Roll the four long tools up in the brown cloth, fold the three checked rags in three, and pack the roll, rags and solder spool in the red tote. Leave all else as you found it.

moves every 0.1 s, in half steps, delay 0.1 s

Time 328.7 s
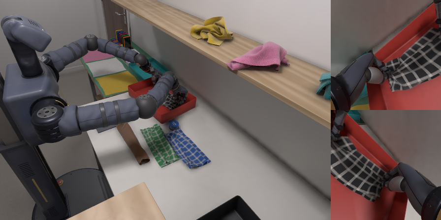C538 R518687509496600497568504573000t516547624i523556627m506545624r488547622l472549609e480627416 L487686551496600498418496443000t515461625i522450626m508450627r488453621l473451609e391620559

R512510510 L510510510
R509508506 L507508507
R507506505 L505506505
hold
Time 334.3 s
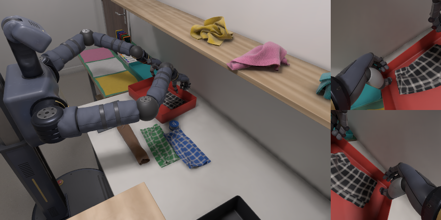C538 R521668511510599509568487573027t515526624i521568625m504568625r488568621l472570609e482625410 L488668552511599508419514443027t515474624i521432625m504432625r488432621l472430609e386612560

Re494556509
Re490556510
R500500500e488552512
Re487546517
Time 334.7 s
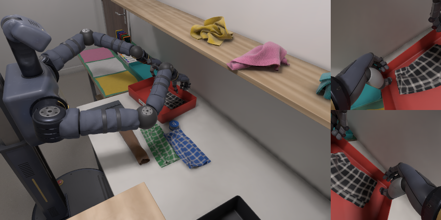C538 R521668511510599509568487573027t515526624i521568625m504568625r488568621l472570609e480637412 L488668552511599508419514443027t515474624i521432625m504432625r488432621l472430609e386612560

Re483548519
Re480548522
Re476546525
Re479534520
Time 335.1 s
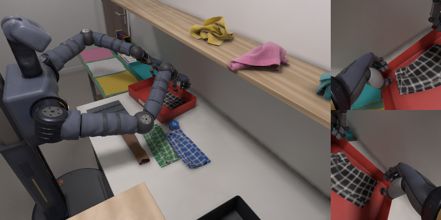C538 R521668511510599509568487573027t515526624i521568625m504568625r488568621l472570609e477648416 L488668552511599508419514443027t515474624i521432625m504432625r488432621l472430609e386612560

hold
hold
R500500498t500499500i500501500m500501500r500501500l500501500 L499500496t500501500i500499500m500499500r500499500l500499500
R501498486 L501500486
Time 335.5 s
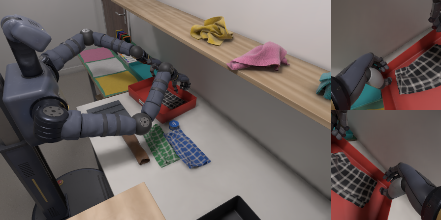C538 R521668511510599509567487573027t515526624i521568625m504568625r488568621l472570609e474652418 L488668552511599508419514443027t515474624i521432625m504432625r488432621l472430609e386612560

R503500471 L507498470500502500500
R506500454500502500500 L511498451498502502500t500501500
R507498440498504502500 L513498437498502502500
R509498427 L515498426498502502500e534490477
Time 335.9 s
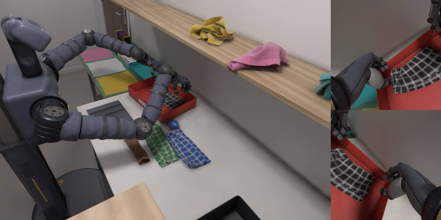C538 R521668503511599508568487572029t515525624i521569625m504569625r487569621l472571609e475654413 L490668544510599507418513444028t515475624i521431625m504431625r488431621l472429609e389612559

R508498421498502502500 L515498420498504502500e540490472
R509498419498504502500 L515498418e545492467
R509500419498504502500 L515500418498502502500e544494465
R507500419498504502500 L515500418498504502500e544494463
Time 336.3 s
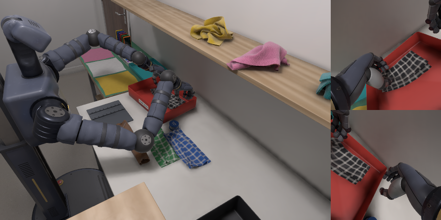C538 R523667486509599507570488570029t515525624i521569625m504569625r487569621l472571609e477657399 L493668526509599507417511446029t515475624i521431625m504431625r488431621l472429609e398610553

R507500419497504505500 L515500418498504502500
R509498419 L515500418498504502500
R509498419498504502500 L515500418498504502500
R507500419498504502500 L515498418498502502500e542496451
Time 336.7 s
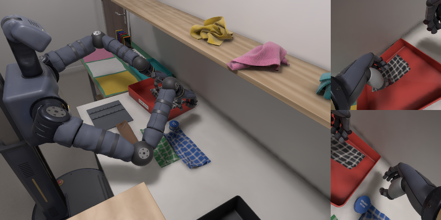C538 R525667468508600506572491568029t515525624i521569625m504569625r487569621l472571609e477659385 L496668508507600505415509448029t515475624i521431625m504431625r488431621l472429609e408610544

R508500421498504502500 L515498418498502502500e541494448
R507500419496504503500 L515500418498504502500e539500448
R507498419497504505500 L515500418498504502500e538502444
R508498421 L515500418498504502500e536502442
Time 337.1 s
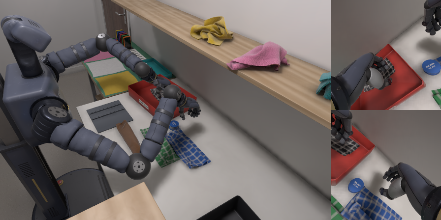C538 R527667450506600504575493566029t515525624i521569625m504569625r487569621l472571609e475660371 L500668490505600504414507450029t515475624i521431625m504431625r488431621l472429609e417609533

R507500419498502502500 L515500416498504502500e533502439
R505502420498504502500 L513502416498502502500e531512439
R505506420497504505500 L511504419498502502500e530534443
R506508422496504503500 L511508419496502503500e530548442
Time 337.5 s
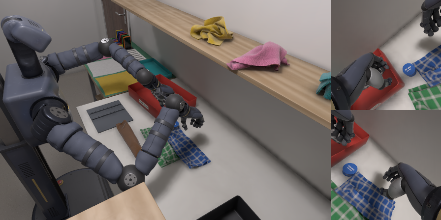C538 R528667432504600503577495564029t515525624i521569625m504569625r487569621l472571609e471658357 L503668471503600503413504452029t515475624i521431625m504431625r488431621l472429609e424610520

R506510422498504502500 L512512421496504503500e527538436
R506514422498504502500 L513514420498504502500e522526431
R506518424496504503500 L513518420498502502500e519520425
R509528431496504503500 L515528430498502502500e513528430
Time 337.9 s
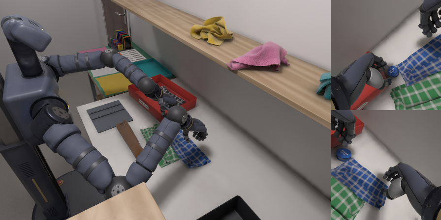C538 R530670414502600501578498562029t515525624i521569625m504569625r487569621l472571609e465656343 L506671453501600501411501454029t515475624i521431625m504431625r488431621l472429609e430619505

R512538445498504502500 L518536444e509542439
R509542464 L516538464500502500500
R506538478 L507524484
R502522489
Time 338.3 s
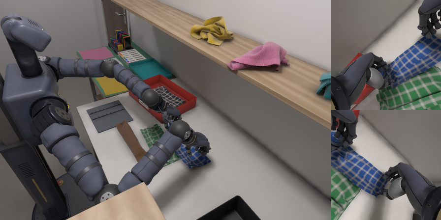C538 R532679403501600500580499560029t515525624i521569625m504569625r487569621l472571609e459654335 L509678442499600501411500455029t515475624i521431625m504431625r488431621l472429609e432626492

L498500502
hold
hold
R500502500 L500500498500502500500
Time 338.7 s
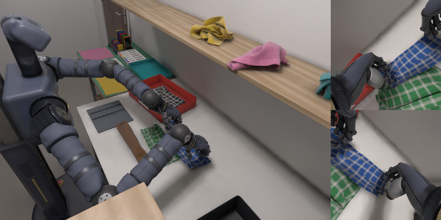C538 R532680403501600500580499560029t515525624i521569625m504569625r487569621l472571609e458654334 L509678442500600501411500455029t515475624i521431625m504431625r488431621l472429609e432626491

R500504502500498500500 L500502498500504500500
R500506502500496502500 L502504498498506500500
R498510502500496502500 L502506498498506500500
R498512502500496500500 L502508498500508500500
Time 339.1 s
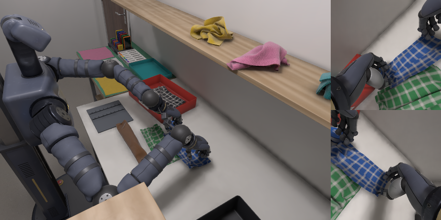C538 R532682403500600500579500562029t515525624i521569625m504569625r487569621l472571609e458655334 L509679442500600500409500458029t515475624i521431625m504431625r488431621l472429609e432627492

R498512502500496500500 L502510498500510498500
R500512502500494500500 L502512498500510498500
R500514500500494500500 L502512498500510500500
R500514500 L502514498500510500500
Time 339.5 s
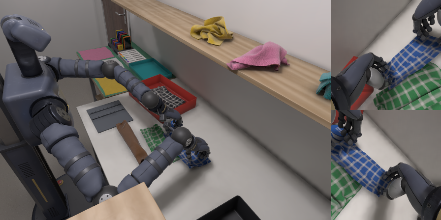C538 R532684403500600500576500565029t515525624i521569625m504569625r487569621l472571609e457656334 L510682441500600500407500464029t515475624i521431625m504431625r488431621l472429609e432628493

R498514500500498500500 L502516500500508500500
R498514500 L500516500500508500500
R500514500 L500518500500508500500
R500512500 L500520500e497526505
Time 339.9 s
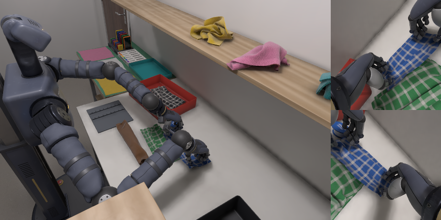C538 R532688403500600500575500566029t515525624i521569625m504569625r487569621l472571609e457656334 L510685441500600500404500471029t515475624i521431625m504431625r488431621l472429609e432630494

R500512500 L500522500e496530501
R500510500 L500520500
R498508502 L500514498
R498506500 L500512498
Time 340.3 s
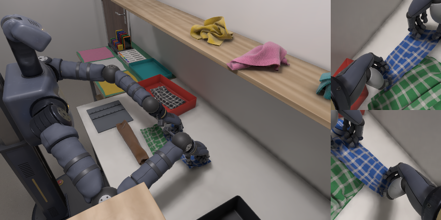C538 R532690403500600500575500566029t515525624i521569625m504569625r487569621l472571609e456657334 L510690441500600500404500472029t515475624i521431625m504431625r488431621l472429609e432635494

R500504500 L500508500
hold
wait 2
R500500500 L500502500
R500504500
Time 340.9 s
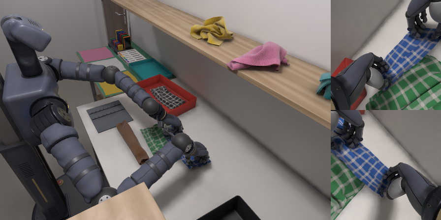C538 R532691403500600500575500566029t515525624i521569625m504569625r487569621l472571609e456658334 L510691440500600500404500472029t515475624i521431625m504431625r488431621l472429609e431636494

R500508500 L498504500500502500500
R498508500
R498506500 L500502500
R500506500 L500502500
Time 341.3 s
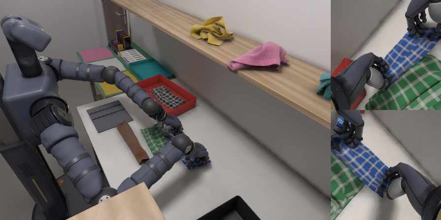C538 R532692403500600500575500566029t515525624i521569625m504569625r487569621l472571609e456658334 L510692440500600500404500473029t515475624i521431625m504431625r488431621l472429609e431637494

R500508500 L500504500
R500508500
L500504500
R500510500t501499500 L500504500
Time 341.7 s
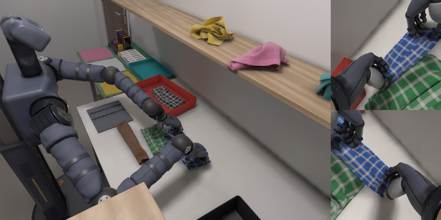C538 R532693403500600500575500566029t514525624i521569625m504569625r487569621l472571609e456658334 L510692441500600500404500473029t515475624i521431625m504431625r488431621l472429609e431637494

L502504500
L502506500
R500508500m500500501
Rt501499501
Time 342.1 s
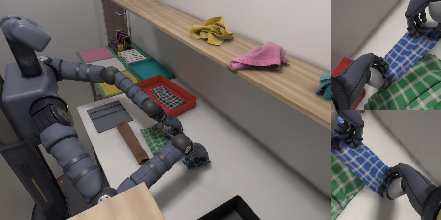C538 R532693403500600500575500566029t515525624i521569625m504569625r488569621l472571609e456658334 L510693440500600500404500473028t515475624i521431625m504432625r488431621l472429609e431637494

hold
Rm501501500 L500506500m500499500
Rt502499501
Lt501501501
hold
Rt501505500i500496500m499495500r500495500l500495500 Lt500497500i500504500m500504500r500504500l500505500
Rt500506500 Lt500495500
Rt500506500i500495500m499495500l500495500 Li500505500m500505500r500504500l500505500
Rt500506500i500495500m500495500r500495500l501494500 L502508502t500495500i500505500m500505500r500504500l500505500
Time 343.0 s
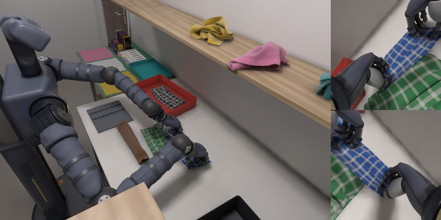C538 R532693403500600500575500566024t515527625i521566625m504566625r487566621l472567609e456658334 L510693440500600500404500473024t515473624i521434625m504434625r488434621l472432609e431637494

Rt500506499i500495500m500495500l500494500 Lt500496500i500505500m500505500r500504500l500505500
Rt501507499i500495500m500495500r500495500l500494500 Lt500495500i500505500m500505500r500504500l500505500
Ri500495500m500494500r500495500l500494500 Lt500495500i500505500m500505500r500504500l500505500
Rt501505500i500495500m500494500r500495500l500494500 Lt500494500i500506500m500505500r500504500l500505500
